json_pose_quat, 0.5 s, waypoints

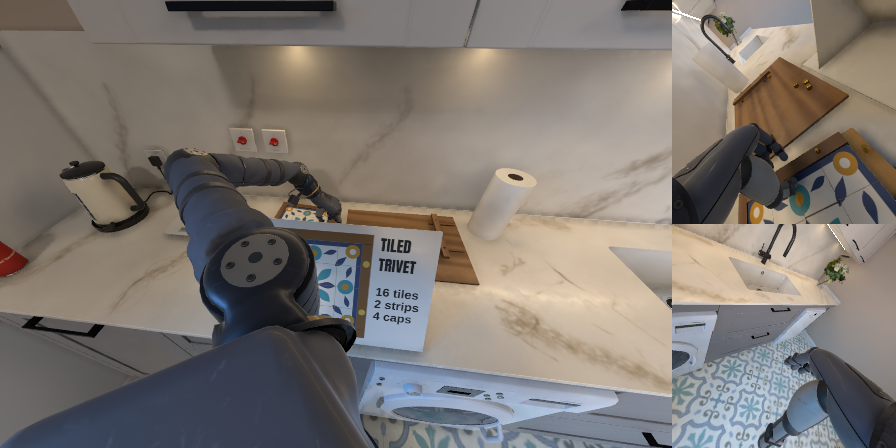R 425 -439 278, 0 0 -100, 100 0 0, 96, tips 15 -12 123, 21 106 124, 4 106 125, -13 107 122, -28 104 102. L 302 620 40, 0 0 -100, -82 57 0, 15, tips 15 -26 124, 15 -68 125, 7 -44 66, -10 -41 59, -22 -40 53. Base. Head 66 43. Camera 84 76 599, 30 67 -68, 91 -41 0
{"right": {"position": [0.425, -0.439, 0.278], "rotation": [0.000, -0.707, -0.707, 0.000], "gripper": 0.096, "thumb": [0.015, -0.012, 0.123], "index": [0.021, 0.106, 0.124], "middle": [0.004, 0.106, 0.125], "ring": [-0.013, 0.107, 0.122], "little": [-0.028, 0.104, 0.102]}, "left": {"position": [0.302, 0.620, 0.040], "rotation": [0.001, 0.464, -0.886, -0.001], "gripper": 0.015, "thumb": [0.015, -0.026, 0.124], "index": [0.015, -0.068, 0.125], "middle": [0.007, -0.044, 0.066], "ring": [-0.010, -0.041, 0.059], "little": [-0.022, -0.040, 0.053]}, "base": [0.000, 0.000, 0.000], "head": [1.150, 0.752]}

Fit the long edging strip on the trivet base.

{"right": {"position": [0.425, -0.438, 0.278]}, "left": {"position": [0.305, 0.618, 0.047], "gripper": 0.016, "thumb": [0.015, -0.025, 0.124], "index": [0.015, -0.069, 0.125], "middle": [0.006, -0.044, 0.073], "ring": [-0.010, -0.041, 0.064], "little": [-0.021, -0.039, 0.058]}}
